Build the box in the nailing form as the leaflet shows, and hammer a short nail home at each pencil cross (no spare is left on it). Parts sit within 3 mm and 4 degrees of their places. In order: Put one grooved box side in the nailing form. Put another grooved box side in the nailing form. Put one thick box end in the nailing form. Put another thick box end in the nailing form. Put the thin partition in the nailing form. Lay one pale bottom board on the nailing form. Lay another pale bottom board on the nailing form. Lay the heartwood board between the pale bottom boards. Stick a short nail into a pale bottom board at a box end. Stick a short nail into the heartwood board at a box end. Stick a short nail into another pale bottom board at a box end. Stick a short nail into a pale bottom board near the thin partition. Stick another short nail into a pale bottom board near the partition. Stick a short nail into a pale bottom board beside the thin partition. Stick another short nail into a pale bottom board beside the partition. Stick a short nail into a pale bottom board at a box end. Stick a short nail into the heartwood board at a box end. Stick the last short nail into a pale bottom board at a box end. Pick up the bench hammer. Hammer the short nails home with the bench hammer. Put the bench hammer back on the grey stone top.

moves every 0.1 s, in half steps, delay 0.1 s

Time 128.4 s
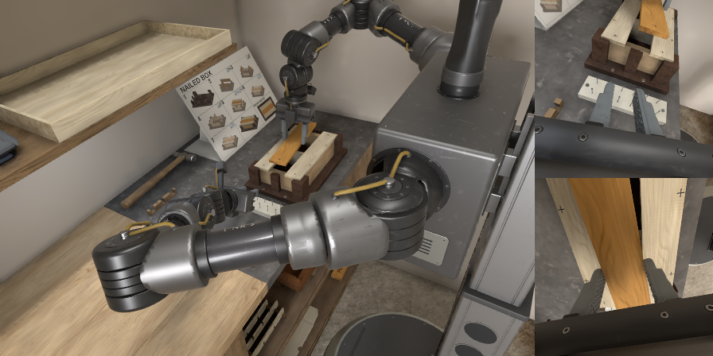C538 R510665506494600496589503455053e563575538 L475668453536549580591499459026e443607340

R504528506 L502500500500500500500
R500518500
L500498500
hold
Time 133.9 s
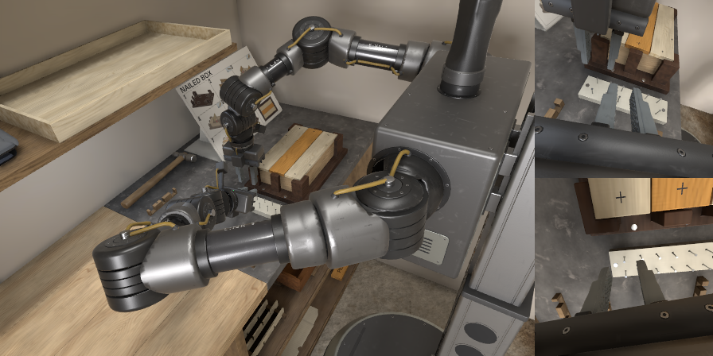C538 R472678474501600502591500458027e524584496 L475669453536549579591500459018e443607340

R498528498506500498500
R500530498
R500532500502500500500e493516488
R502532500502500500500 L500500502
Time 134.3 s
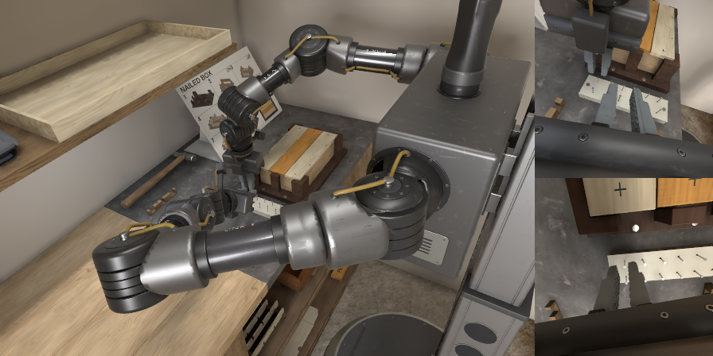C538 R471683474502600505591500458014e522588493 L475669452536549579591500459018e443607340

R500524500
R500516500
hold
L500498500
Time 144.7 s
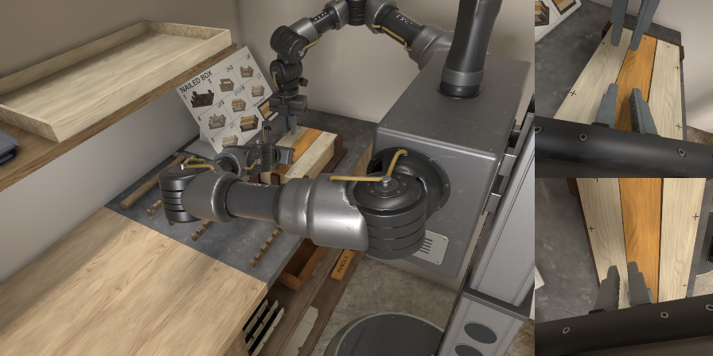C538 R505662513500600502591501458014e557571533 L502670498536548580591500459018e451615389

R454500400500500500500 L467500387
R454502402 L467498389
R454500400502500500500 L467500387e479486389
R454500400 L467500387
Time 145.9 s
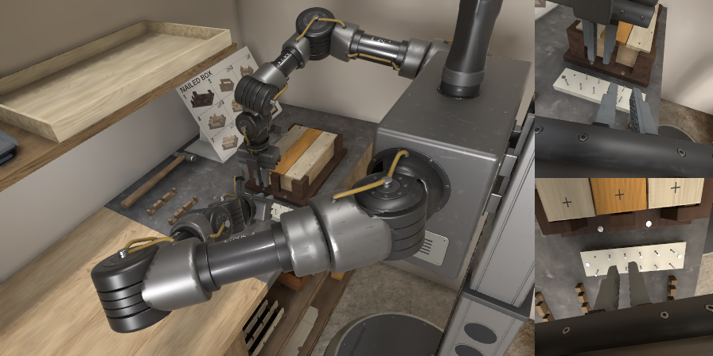C538 R483676466502600504591500458014e526582499 L487669445536548580591500459018e444610335

R500550500
R500530498
R500514500
hold
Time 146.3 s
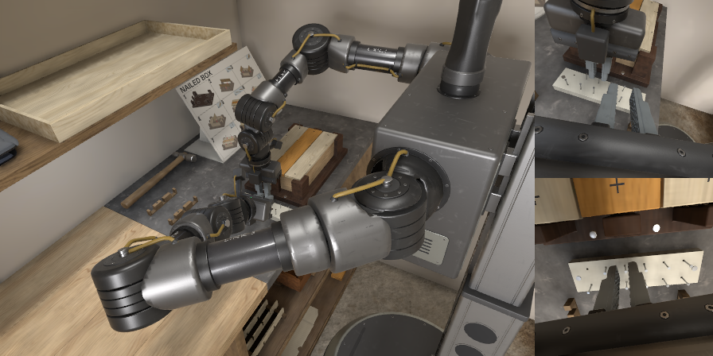C538 R483687467502600504591500458014e524590499 L487669445536548580591500459018e444610335

hold
L500500500
hold
R500498500500500500486
hold
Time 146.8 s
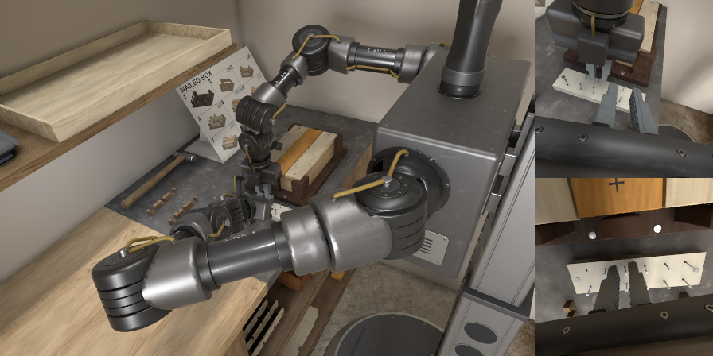C538 R483688467501600504591500458014e524590499 L487669445536548580591500459018e444610335

hold
hold
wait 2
R502490500 L502500504
R502474500 L502500506
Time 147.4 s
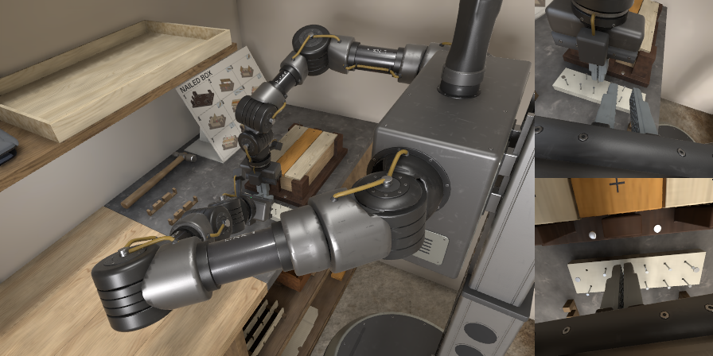C538 R483688467501600504591500458003e524590499 L487669445536548580591500459018e444610335

R500440500498500500500 L502500506
R500412502496500502500e517434511 L502500504
R504392510494500502500 L506500510
R517398521 L513500523
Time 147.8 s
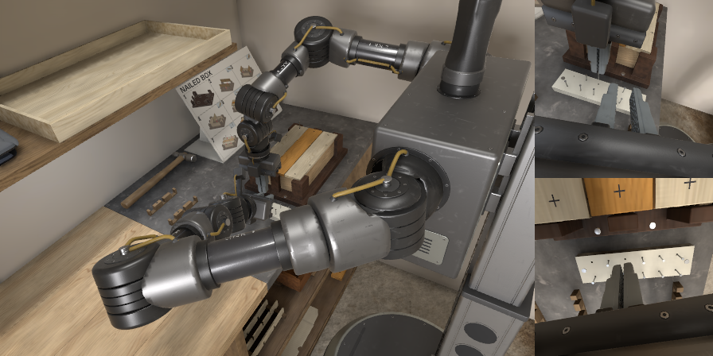C538 R483678467501600503591500458003e526583500 L487669446537548580591500458018e444610336

R536432550496500500500 L527500557e493502566
R554470582 L540502588
R565496601 L549502608
R567502607 L553504612
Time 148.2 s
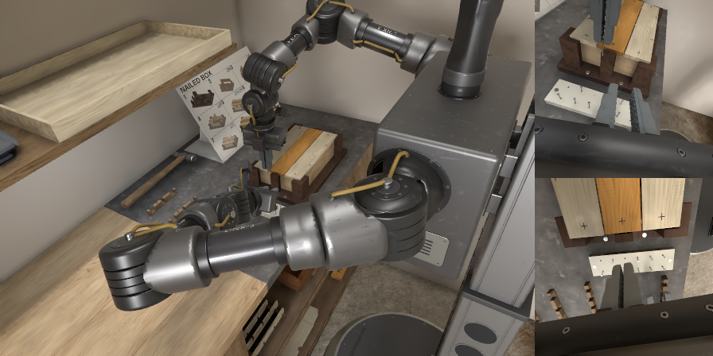C538 R489664475500600500591500458003e534573511 L491669455537548580591500458018e443611347

R567500601e575492577 L551500608500500502500e515510623
R566500599e579490573 L553500606e521506623
R566498599 L551500608e529506619
R567500603 L551502610e537510614
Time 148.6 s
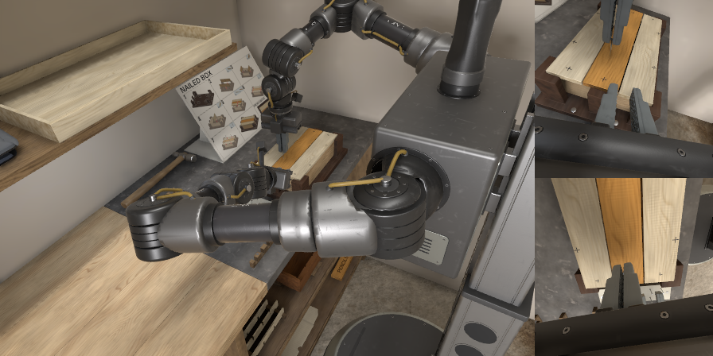C538 R502664495500600500591500458003e549571526 L501670477537549579591500458018e445614371

R567500603 L551504608
R567500601 L551502608
R566500599 L551500608
R564500597 L553500612
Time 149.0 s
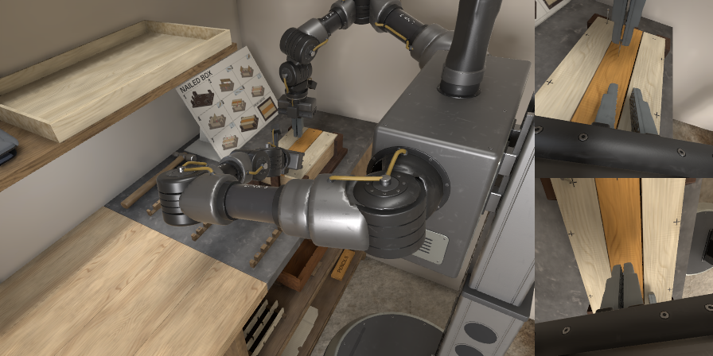C538 R514664515500600500591500458003e566571539 L511670498537549579591500458018e453616392

R560506593 L553502612
R552510582e565506525 L551502612
R534516553 L544502596
R513516519 L533500575
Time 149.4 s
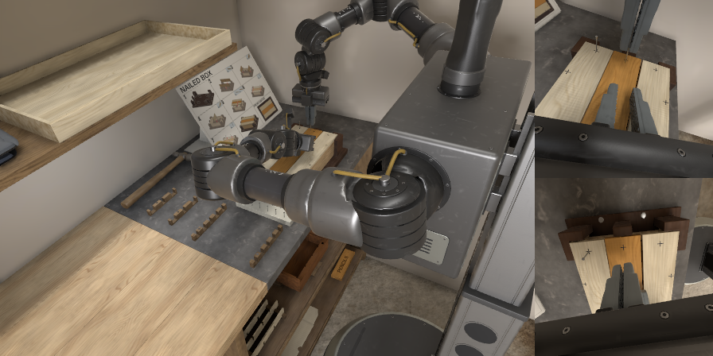C538 R526665533500600500591500458003e581573546 L521671520537549579591500458018e467618412

R502512500 L522500551
R498504496 L514500535
L511500526
L509500518
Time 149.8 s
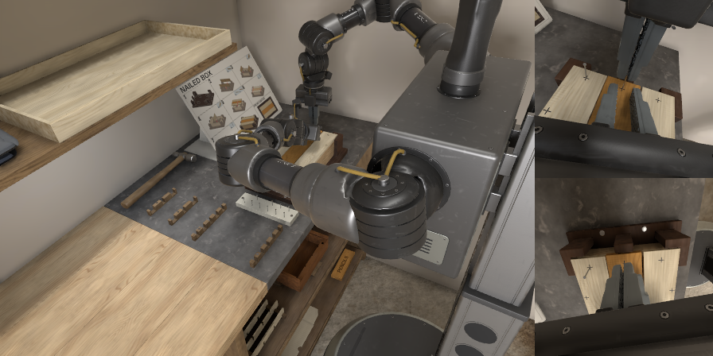C538 R528667535500600500591500458003e583574547 L526671532537549579591500458018e477619421

L504500510
hold
hold
hold
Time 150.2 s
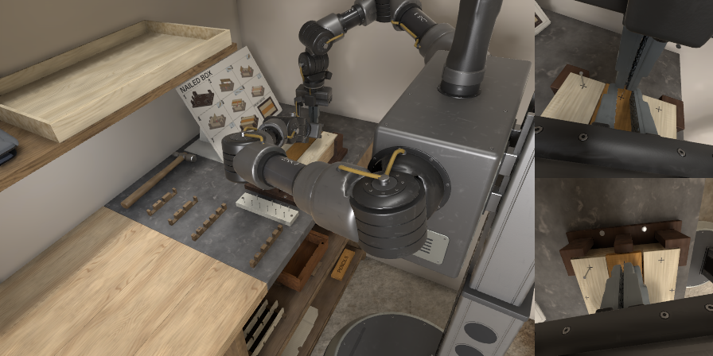C538 R528667536500600500591500458003e583574547 L528671534536549579591500458018e479619423

hold
L500502500
L500504500
hold
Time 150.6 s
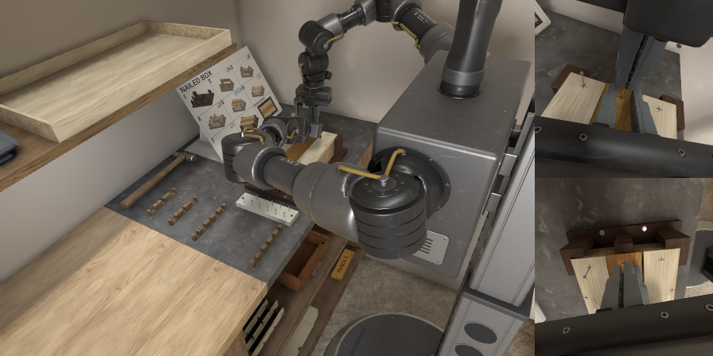C538 R528667536500600500591500458003e583574547 L528671534536549579591500458018e479619423

hold
hold
L500500500500500498482
hold
hold
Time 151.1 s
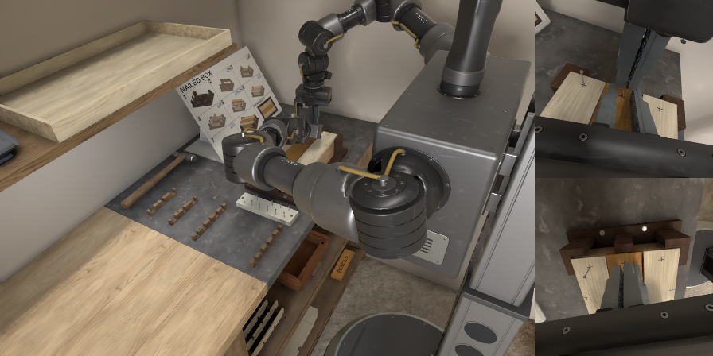C538 R528667535500600500591500458003e583574547 L528671534537548579591500458018e479619423

L500498500
hold
hold
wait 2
R500500500500500500511
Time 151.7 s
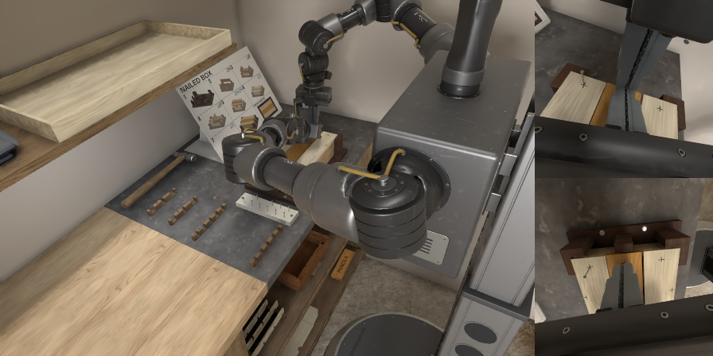C538 R528667536500600500591500458003e583574547 L527671535537548579591499458001e479619423

hold
hold
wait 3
R500496498
R500490498
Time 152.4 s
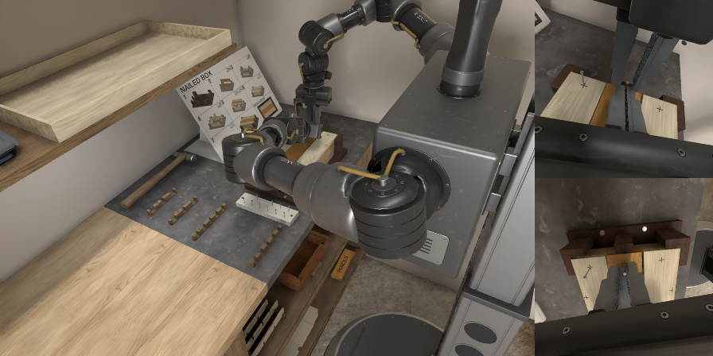C538 R528667536500600500591500458014e583574547 L527671535537548579591499458001e479619423

R504488496 L500502498
R514492493 L500504498500500502500
R516500491
R510504496
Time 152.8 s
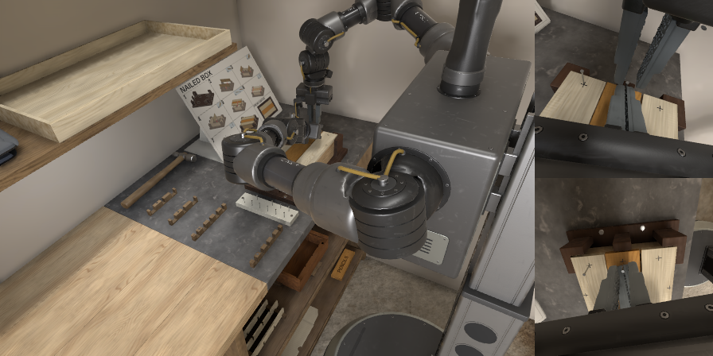C538 R529666535500600500591500458014e584574547 L527672534537548579591500458001e479619423

R504510498
R502514500 L500502500
R502520500
R504526502 L500502502
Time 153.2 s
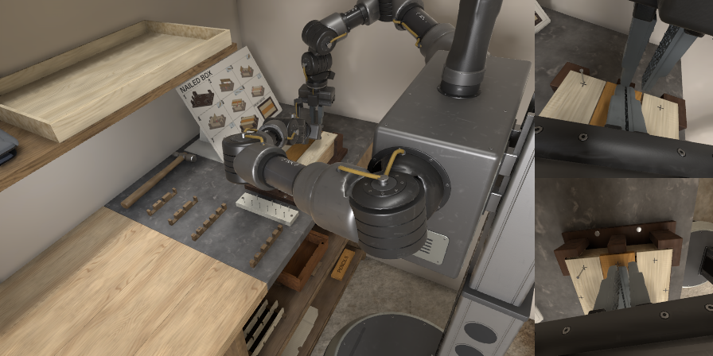C538 R530667534500600500591500458014e585574547 L527672534536549579591500458001e479619423

R506536504 L500502504
R508546506 L498502506
R508550506
hold
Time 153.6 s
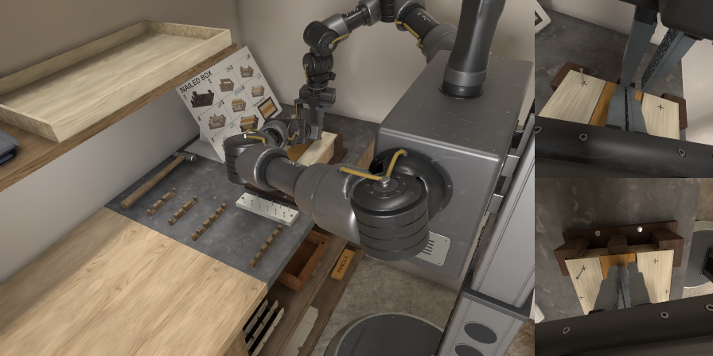C538 R530667534498600501591502458013e586575548 L527672534536549580591501458001e480620424

hold
hold
L498502506
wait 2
R506534504 L498502504
R504522502 L498502502
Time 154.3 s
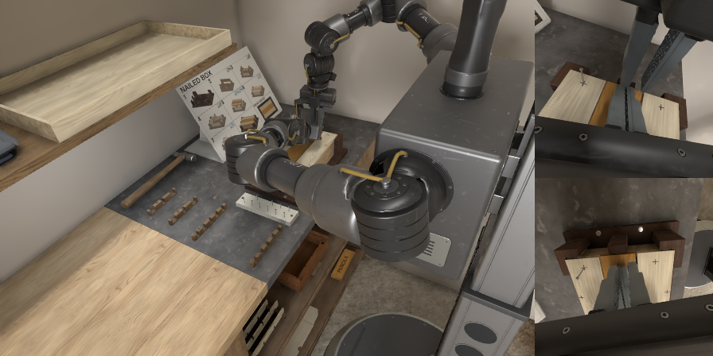C538 R530668534497600501591503458014e586576548 L527672534536549580591501459001e480620424

R502512502 L500502502
R500500500 L500502500
R500494500e492486494
R500488500
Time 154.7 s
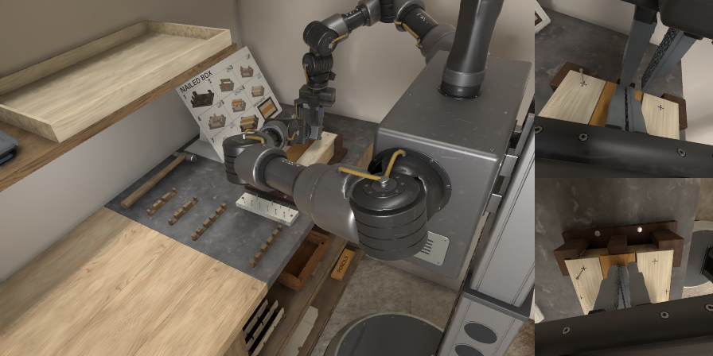C538 R530667534499600500591501458014e586575548 L528672534536548580591500458001e479620423

R500488500
R500492498
hold
hold
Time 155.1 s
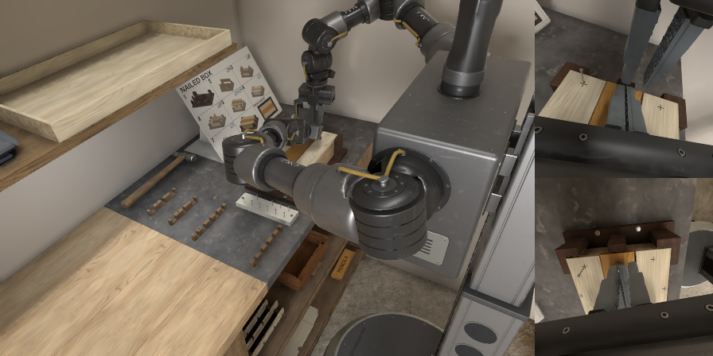C538 R530666534500600500591500458014e585573547 L528672534536548580591500458001e479620423

hold
R500500500 L500502500500500500517
R500498500
hold
R500496500
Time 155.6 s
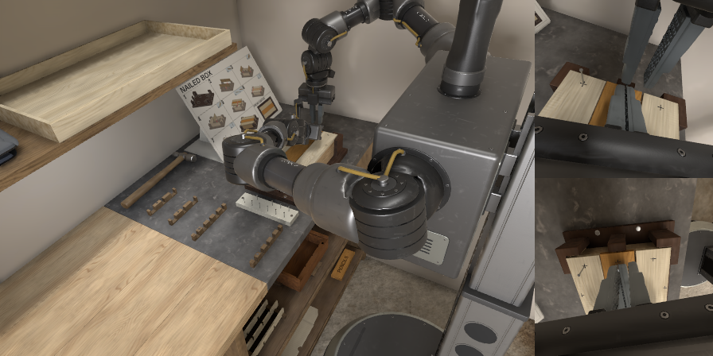C538 R530665534500600500591500458014e585573547 L528672534536548580591500458003e479620423

R500496500
R500496500 L498498498
R500498500 L493494484
R498496498 L485490467e467484477
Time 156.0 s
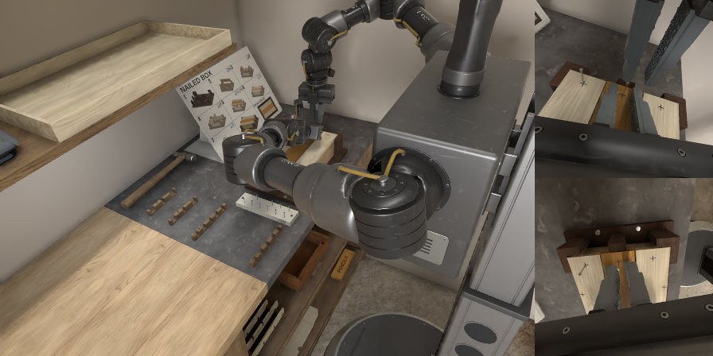C538 R530665534500600500591500458014e585573547 L528672534536548580591500458018e479620423

R496492490 L475490435
R489486474 L468492407
R476490445 L465496389
R460494418502500498500 L465498385
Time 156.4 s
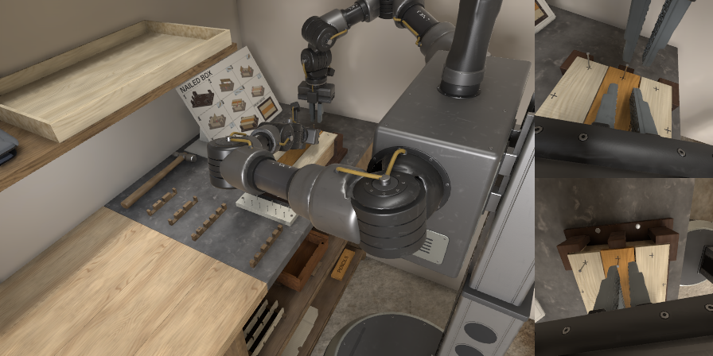C538 R529663533500600500591500458014e584572546 L524671524536548580591500459018e469617415

R454500400 L465498385
R451500398e416486460 L465498387
R454500400502500500500e418486456 L467498387
R454500400 L469498387
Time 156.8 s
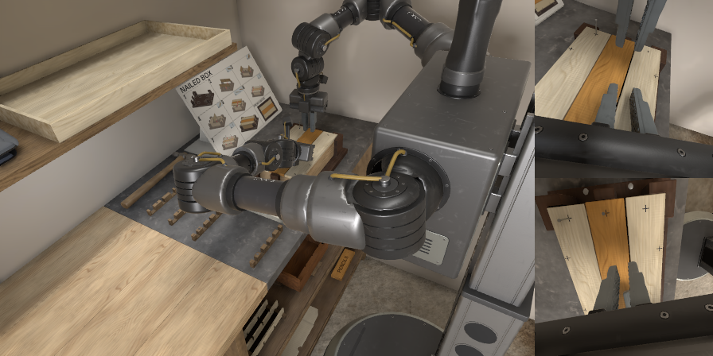C538 R521663515501600501591500458014e571570541 L517670502536548580591500459018e456617397

R456500400 L467498387
R453500398 L465498387e461490394
R454500400 L465498387
R453500398502500500500 L467498387
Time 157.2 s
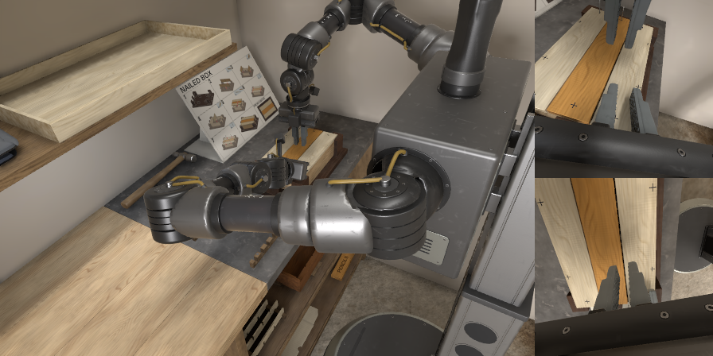C538 R512663496501600502591500458014e555569530 L511670480536548580591500459018e447616377

R453500398 L467498387
R453500398e428498419 L467498387
R454500400 L467498385
R456506404500498500500 L467498389e503480376
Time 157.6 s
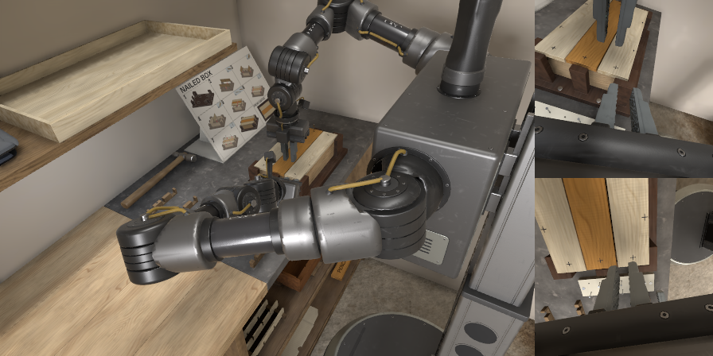C538 R503663476501600503591500458014e540570516 L504669458536548580591500459018e443615354

R463530422 L474498409e507480398
R473558443500500500500 L481500433e509484422
R487582473 L490502464e508496458
R496590492500500500500 Le503500482
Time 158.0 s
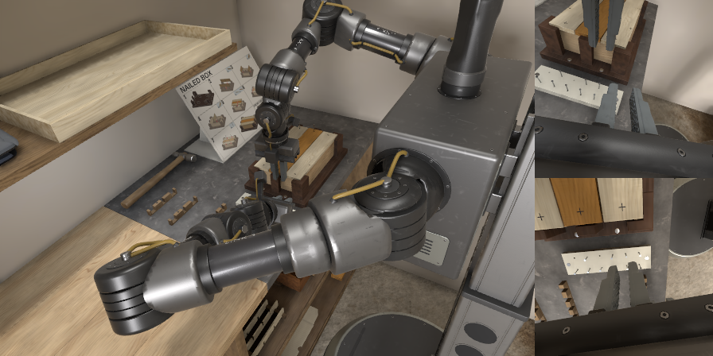C538 R496668460502600504591500458014e529574502 L499668439536548580591500459018e445612333

R500586502
R502572502 L500500502
R500548500
R500530500
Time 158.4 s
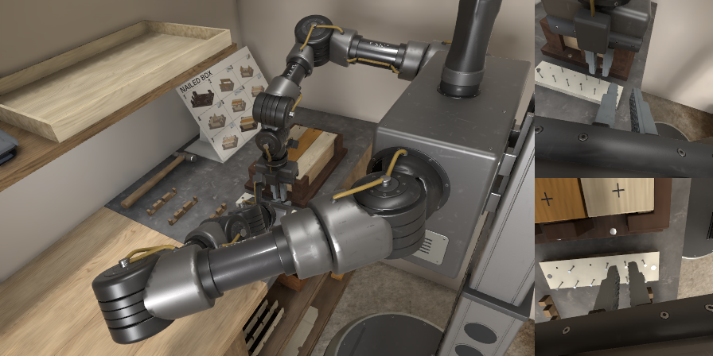C538 R495684459502600504591500458014e525586500 L498669438536548580591500458018e445612331

R500512500
hold
hold
hold
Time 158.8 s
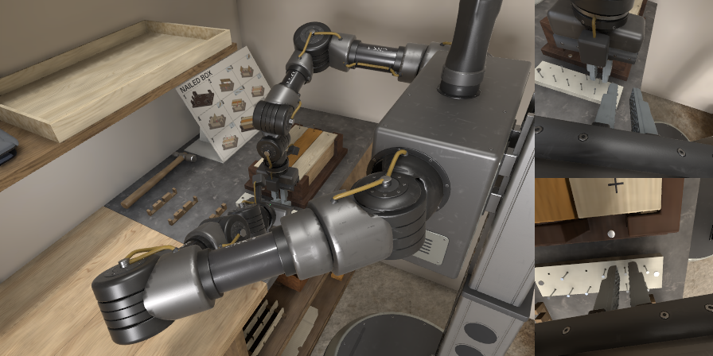C538 R495688459502600504591500458014e525589500 L498669438536548580591500458018e445611331

R500500500500500500486
hold
R500500500
hold
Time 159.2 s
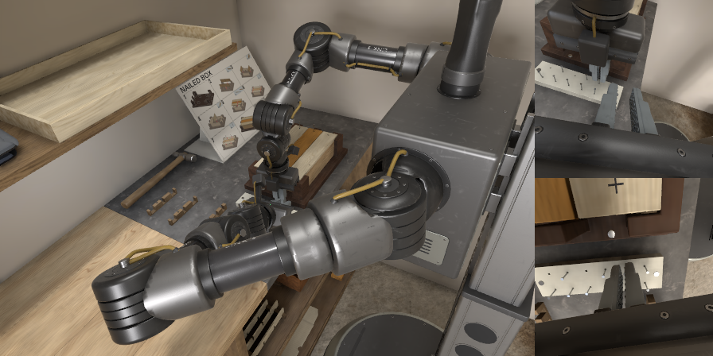C538 R495688459502600504591500458003e525589500 L498669438536548580591500458018e445611331

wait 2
R500488500 L502500504
R500472500 L502500506
R500440500498500502500 L502500506498500500500
R502412500496500502500e519434513 L502500504
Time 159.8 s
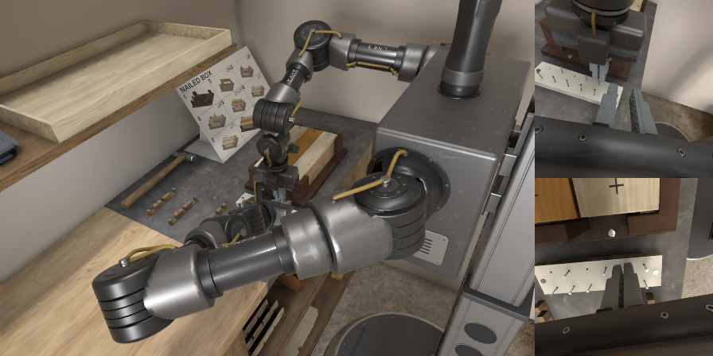C538 R495686459502600504591500458003e525587500 L499669439536548580591500458018e445612332

R506394508496500502500e529422523 L506500510
R517398521496502500500e540424534 L513500523
R534434551496502500500e551450556 L526502555
R552468582 L540502588
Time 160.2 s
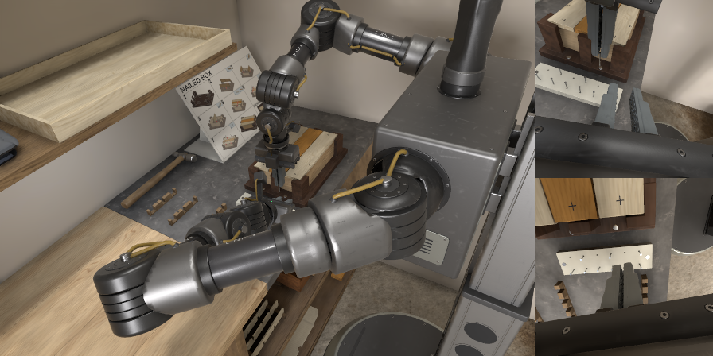C538 R497668461500600501591501458003e530574505 L500669440536549579591500458018e444612335

R565496601 L551504608
R567502605 L553502612500500500500e506516634
R569500603 L553502608e514510632
R566498599 L551500606e524508629
